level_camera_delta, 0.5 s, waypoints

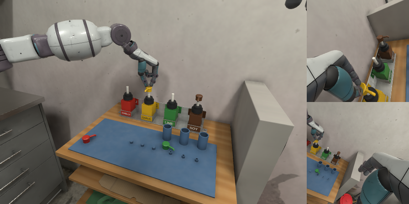R 174 -37 207, 0 100 0, 46 0 89, 119, tips 21 -14 152, 30 130 154, 6 130 155. L -18 271 755, 2 100 1, -92 3 -40, 0, tips 21 -49 153, 24 -72 155, 9 -54 91. Camera 472, 1 44 90, 100 -2 0

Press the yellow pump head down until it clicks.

R500500502500500500500t500500500i500500500 L499513500499500501500t501496499i501506498m500501495
